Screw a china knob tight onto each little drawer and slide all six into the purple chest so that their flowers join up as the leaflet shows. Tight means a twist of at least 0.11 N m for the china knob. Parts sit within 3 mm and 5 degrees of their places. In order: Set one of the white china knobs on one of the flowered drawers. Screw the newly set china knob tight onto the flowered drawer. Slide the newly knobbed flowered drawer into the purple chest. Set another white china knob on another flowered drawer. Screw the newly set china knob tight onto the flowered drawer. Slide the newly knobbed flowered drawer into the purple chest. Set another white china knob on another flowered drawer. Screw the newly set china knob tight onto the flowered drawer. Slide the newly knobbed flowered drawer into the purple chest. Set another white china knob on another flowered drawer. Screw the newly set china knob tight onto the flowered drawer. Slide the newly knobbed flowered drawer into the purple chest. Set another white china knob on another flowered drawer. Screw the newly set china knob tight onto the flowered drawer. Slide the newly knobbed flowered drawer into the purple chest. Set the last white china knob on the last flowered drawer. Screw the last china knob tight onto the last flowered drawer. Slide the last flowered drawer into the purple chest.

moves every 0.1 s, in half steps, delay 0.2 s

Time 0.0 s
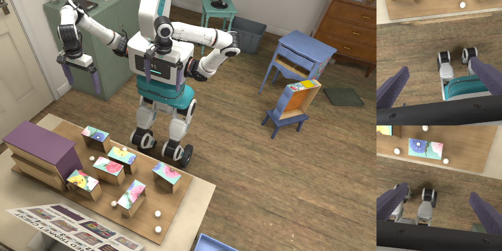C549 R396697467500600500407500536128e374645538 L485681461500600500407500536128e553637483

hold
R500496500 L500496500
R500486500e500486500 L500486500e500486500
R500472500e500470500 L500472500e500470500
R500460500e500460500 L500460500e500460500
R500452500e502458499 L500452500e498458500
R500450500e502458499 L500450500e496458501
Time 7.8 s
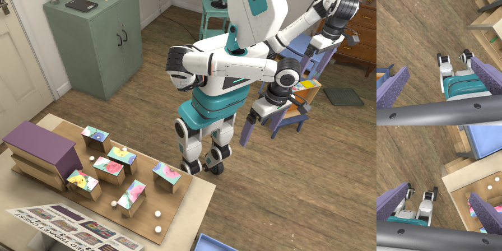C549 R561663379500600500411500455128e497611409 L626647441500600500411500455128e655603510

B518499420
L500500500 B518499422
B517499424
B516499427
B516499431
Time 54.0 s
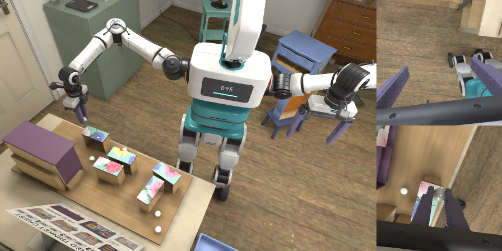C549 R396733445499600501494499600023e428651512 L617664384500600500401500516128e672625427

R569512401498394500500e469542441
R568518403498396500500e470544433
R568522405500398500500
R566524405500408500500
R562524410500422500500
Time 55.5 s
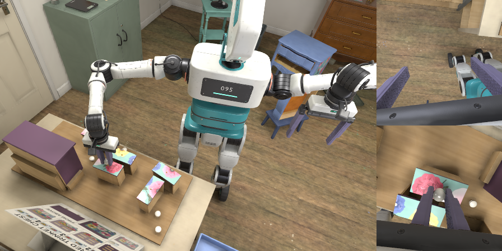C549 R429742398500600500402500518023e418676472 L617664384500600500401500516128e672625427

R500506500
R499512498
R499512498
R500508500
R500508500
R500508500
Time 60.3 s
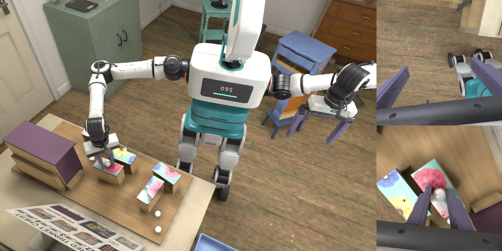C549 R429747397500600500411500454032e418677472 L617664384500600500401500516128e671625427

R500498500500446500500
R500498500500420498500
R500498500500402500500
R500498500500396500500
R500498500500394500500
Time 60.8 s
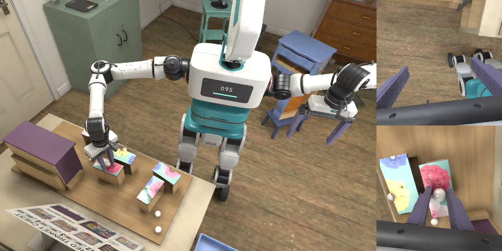C549 R429746397500600500460500408032e419677472 L617664384500600500401500516128e671625427

R500498500500394500500
R500500500500394500500
R500500500500394500500
R500500500500394500500
R500500500500394500500
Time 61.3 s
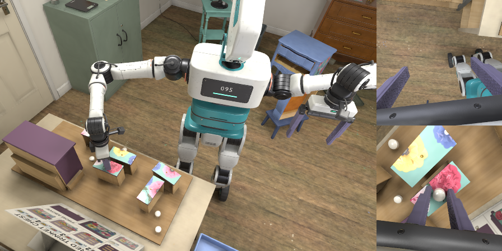C549 R429746397500600500549500413032e419677471 L617664384500600500401500516128e672625427

R500500500500394500500
R500500500500394500500
R500500500500394498500
R500500500500394498500
R500500500500394500500
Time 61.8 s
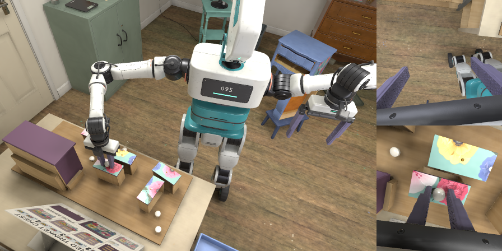C549 R429746397500600501600500506032e419677471 L617664384500600500401500516128e672625427

R500500500498396500500
R500500500500396500500
R500500500500394500500
R500500500500394500500
R500500502500394500500e499492504
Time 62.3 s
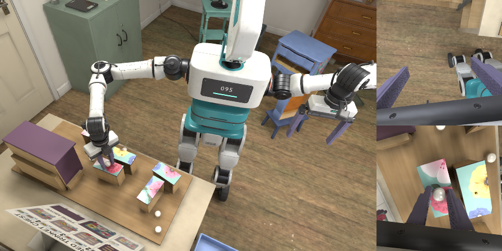C549 R429746397500600500547500588032e419677472 L617664384500600500401500516128e672625427

R500500500500394500500
R498500500500394500500
R500502500500394500500
R500500500500394500500
R500500500500394500500
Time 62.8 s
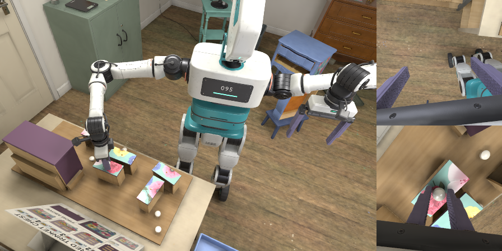C549 R429746397500600500459500591032e418676472 L617664384500600500401500516128e672625427

R500500500500394500500
R500500500500398500500
R500500500500420500500
R500500500500446502500
R500500500500472502500
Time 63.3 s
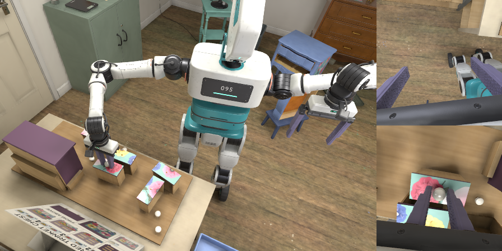C549 R429746397500600500401500516032e418676472 L617664384500600500401500516128e672625427

hold
hold
R500500500500500500468
hold
hold
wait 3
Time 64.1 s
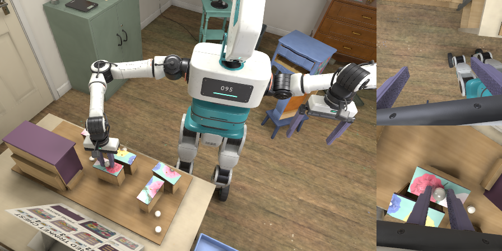C549 R429746397500600500400500508024e418676472 L617664384500600500401500516128e672625427

hold
hold
R500504500500516500500
R500506500500536500500
R500506500500566498500
R500506500500594498500
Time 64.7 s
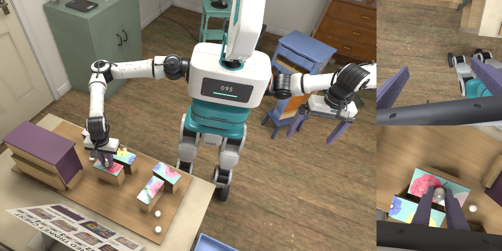C549 R429746397499600500402500521023e418676472 L617664384500600500401500516128e672625427

R500506500500606500500
R500506500500608500500
R500506500500608498500e500496502
R500506500500608498500
R500506500500610500500
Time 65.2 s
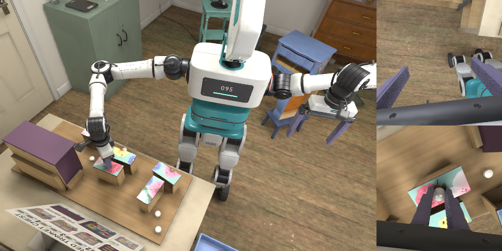C549 R429746397500600500471500596023e419677472 L617664384500600500401500516128e672625427

R500506500500610500500
R500506500500608500500
R500506500500608500500
R500506500500608500500
R500506500500608500500
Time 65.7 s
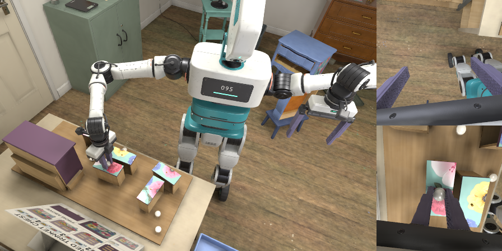C549 R429746397500600500560500580023e419677471 L617664384500600500401500516128e672625427

R500506500500610500500
R500506500500610500500
R500506500500608500500
R500506500500608500500e499496504
R500506500500608500500
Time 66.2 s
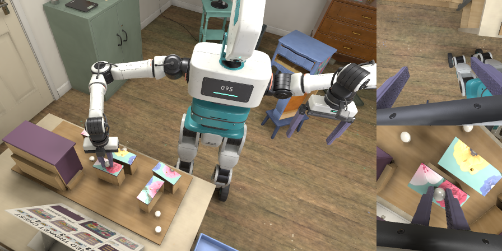C549 R429746397500600500598500479023e419677472 L617664384500600500401500516128e672625427

R500506500500610500500
R500506500500610500500
R500506500500608500500
R500506500500608500500
R500506500500608500500
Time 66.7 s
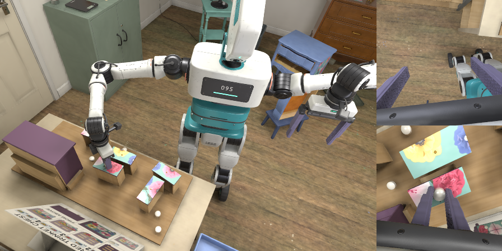C549 R429746397500600500532500405023e419677472 L617664384500600500401500516128e672625427

R500506500500608500500
R500506500500610500500
R500506500500610500500
R500506500500604500500e499494496
R500506500500586500500
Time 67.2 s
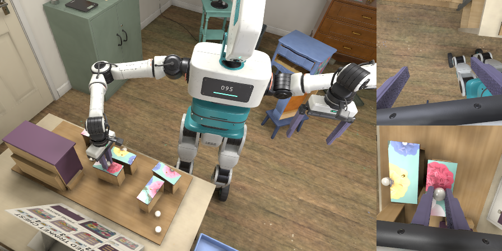C549 R429746397500600500435500424023e419678472 L617664384500600500401500516128e672625427

R500506500500562500510
R500506500500532500509
R500506500500510500500
hold
R500502500500496500500
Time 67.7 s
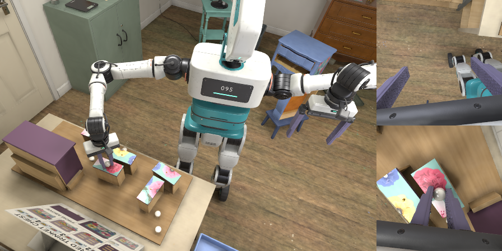C549 R429747397500600500411500454033e419677472 L617664384500600500401500516128e672625427

R500498500500474500500
R500498500500446500500
R500498500500420500500
R500498500500404500500
R500498500500396500500
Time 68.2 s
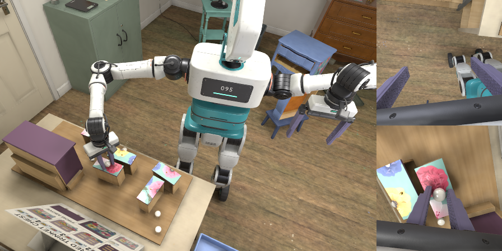C549 R429747397500600500435500424032e419677472 L617664384500600500401500516128e672625427

R500498500500394500500
R500498500500394500500
R500498500500394500500
R500500500500394500500
R500500500500394500500
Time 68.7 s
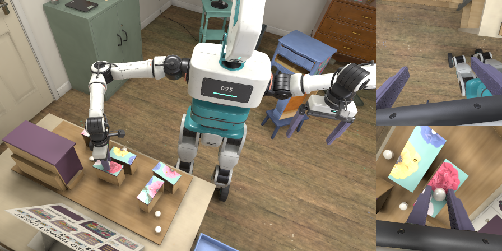C549 R429746397500600500540500408032e419677472 L617664384500600500401500516128e672625427

R500500500500394500500
R500500500500394500500
R500500500500394500500
R500500500500394500500
R500500500500394500500
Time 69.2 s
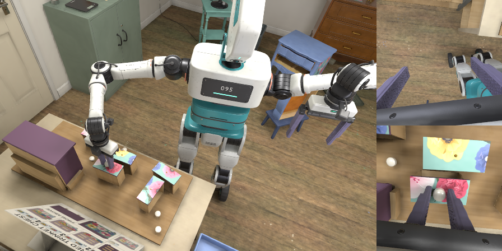C549 R429746397500600500599500486032e419677472 L617664384500600500401500516128e672625427

R500500500500394500500
R500500500500396500500
R500500500500396500500
R500500500500394500500e500494502
R500500500500394500500
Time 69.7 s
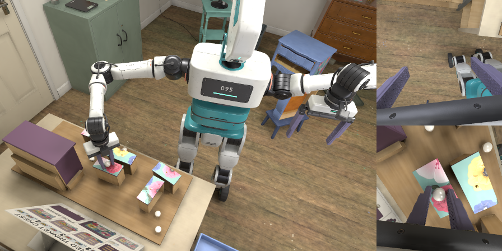C549 R429746397500600500564500577032e419677472 L617664384500600500401500516128e672625427

R500500500500394500500
R500502500500394500500
R500500500500394500500
R500500500502394500500
R500500500502394500500
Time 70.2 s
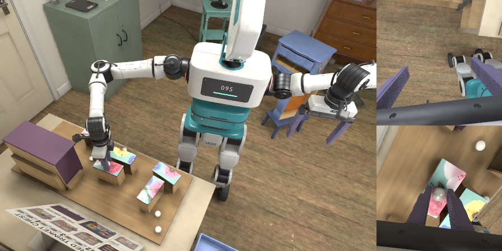C549 R429746397500600500478500598032e419676472 L617664384500600500401500516128e672625427

R500500500500394500500
R500500500500394500500
R500500500500398500500
R500500500500420500500
R500500500500446500500
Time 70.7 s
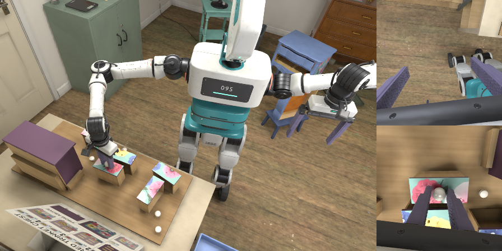C549 R429746397500600500403500526032e419677472 L617664384500600500401500516128e672625427

R500500500500472500500
hold
R500500500500498500500
R500500500500500500468
hold
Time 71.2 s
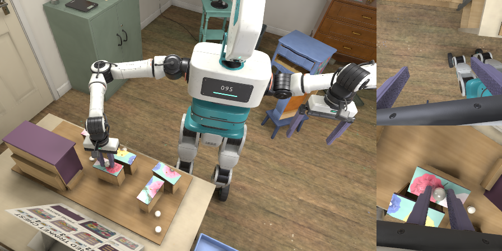C549 R429746397500600500400500507032e419677472 L617664384500600500401500516128e672625427

hold
hold
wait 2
R500504500500516500500
R500506500500536500500
R500506500500566500500
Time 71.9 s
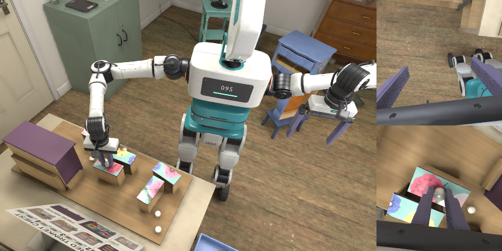C549 R429746397500600500401500513023e419677472 L617664384500600500401500516128e672625427

R500506500500594500500e499494496
R500506500500606500500
R500506500500608500500
R500506500500608500500
R500506500500608500500
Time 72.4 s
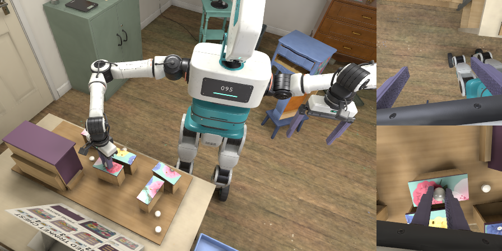C549 R429746397500600500444500583023e418676472 L617664384500600500401500516128e672625427

R500506500500610498500
R500508500500610498500
R500506500500608500500
R500506500500608500500
R500506500500608500500
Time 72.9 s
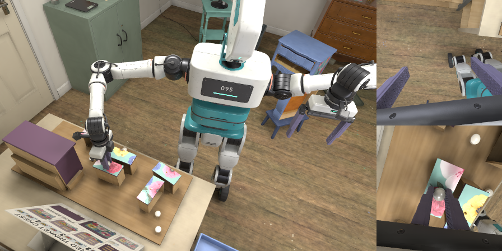C549 R429746397500600500542500591023e419677472 L617664384500600500401500516128e672625427

R500506500500608500500
R500506500500610500500
R500506500500610500500
R500506500500608500500
R500506500500608500500
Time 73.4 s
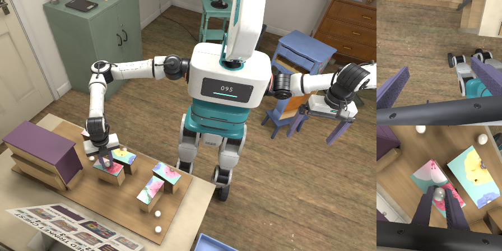C549 R429746397500600500600500510023e419677472 L617664384500600500401500516128e672625427

R500506500500610500500
R500506500500610500500
R500506500500608500500e499496504
R500506500500608500500
R500506500500608500500
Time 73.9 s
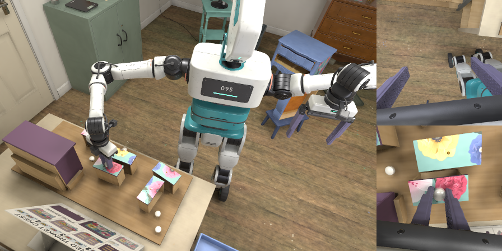C549 R429746397500600500567500426023e419677472 L617664384500600500401500516128e672625427

R500506500500608500500
R500506500500610500500
R500506500500610500500
R500506500500608500500
R500506500500604500500
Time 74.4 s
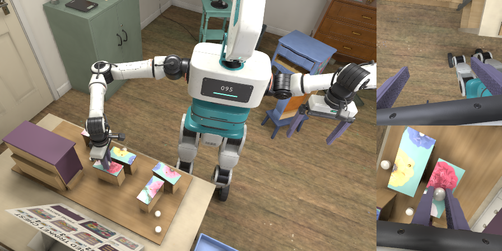C549 R429746397500600500461500408023e419677472 L617664384500600500401500516128e672625427

R500506500500586500500
R500506500500562500510
R500506500500534500509
hold
R500506500
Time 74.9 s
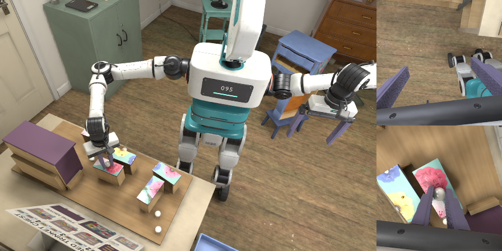C549 R429746397500600500412500452023e419678472 L617664384500600500401500516128e672625427

R500502500500496500500
R500498500500472500500
R500498500500446500500
R500498500500420500500
R500498500500402500500
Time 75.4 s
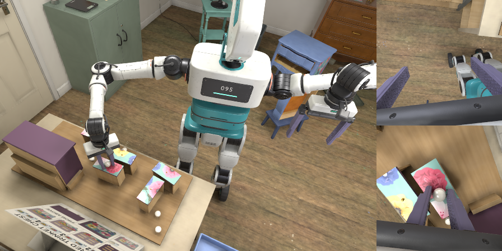C549 R429747397500600500419500441032e419678472 L617664384500600500401500516128e672625427

R500498500500396500500e498488501
R500498500500394500500
R500498500498394500500
R500500500500394500500
R500498500500394500500
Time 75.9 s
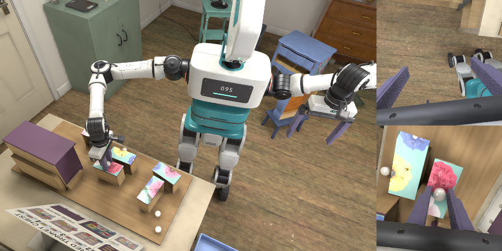C549 R429747397500600500510500401032e418676472 L617664384500600500401500516128e671625427

R500500498500394500500
R500500500500396500500
R500500500500396500500
R500500500500394500500
R500500500500394500500
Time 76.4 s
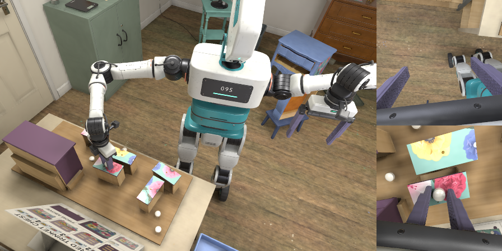C549 R429746397500600500590500456032e418677472 L617664384500600500401500516128e671625427

R500500500500394500500
R500500500500394500500
R500500500500394500500
R500500500500394500500
R500500500500394500500
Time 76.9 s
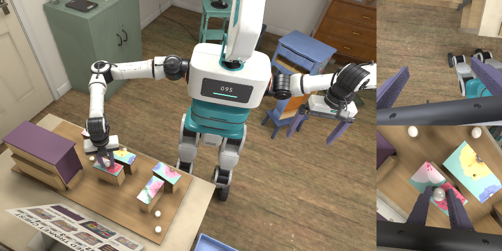C549 R429746397500600500589500545032e419677472 L617664384500600500401500516128e671625427

R500500500500394498500
R500500500500394498500
R500500500500394500500
R500500500500394502500
R500500500500394500500
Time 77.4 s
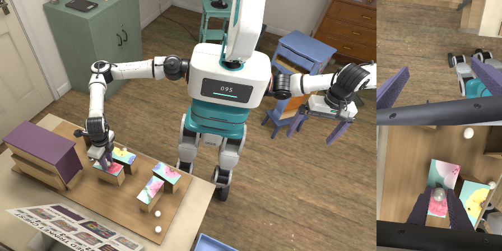C549 R429746397500600500508500600032e419677472 L617664384500600500401500516128e671625427

R500500500500394500500e500494502
R500500500500394500500
R498500500500394500500
R500502500500398500500
R500500500500420500500
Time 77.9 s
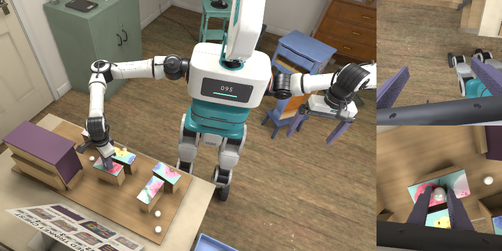C549 R429746397500600500419500559032e418676472 L617664384500600500401500516128e672625427

R500500500500446502500
R500500500500472502500
hold
hold
R500500500500500500468
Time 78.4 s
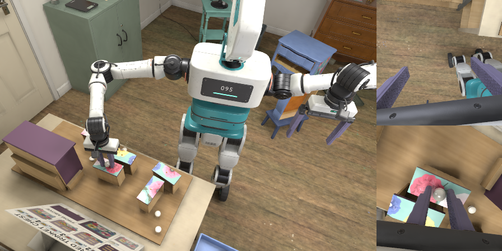C549 R429746397500600500400500507032e418676472 L617664384500600500401500516128e672625427

hold
hold
hold
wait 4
R500506500500516500500
R500510500500536500500
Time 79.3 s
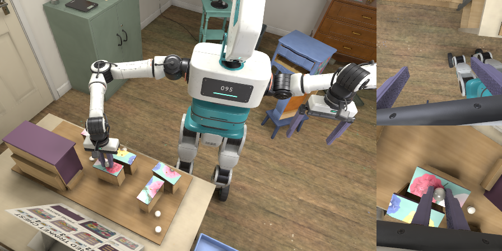C549 R429746397500600500400500508023e418676472 L617664384500600500401500516128e672625427

R500512500500560498500
R500512500500582498500
R500512500500592500500
R500512500500594500500
R500512500500596498500
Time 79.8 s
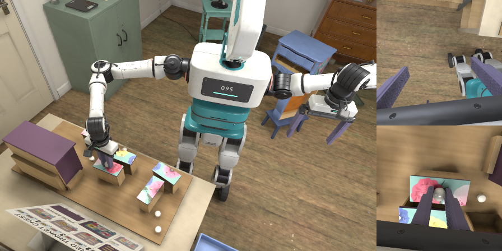C549 R429746397500600500418500557023e419677472 L617664384500600500401500516128e672625427

R500512500500596498500
R500512500500594500500
R500512500500594500500e499496504
R500512500500596498500e499496504
R500512500500592498500e500498502
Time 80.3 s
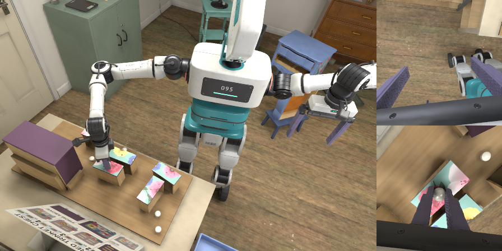C549 R429747397499600500493500600023e419677471 L617664384500600500401500516128e672625427

R500512500500576500500
R500512502500556500500
R499512504502530500500
hold
hold
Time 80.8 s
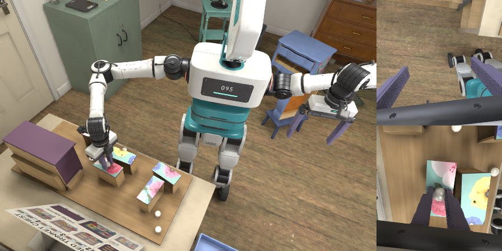C549 R429747397500600499558501582023e419676472 L617664384500600500401500516128e672625427

R500510502500504498510
R500510502500504498509
R500512502502502500500
hold
hold
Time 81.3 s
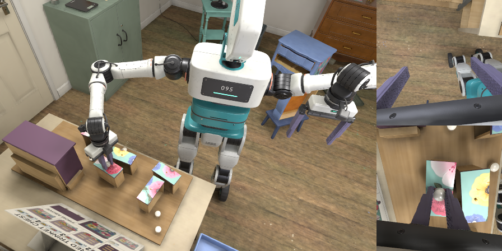C549 R429747397500600499559501581023e419676472 L617664384500600500401500516128e672625427

hold
R500500502500496500500
R500498502500474500500
R500498500500446500500
R500496500500420500500
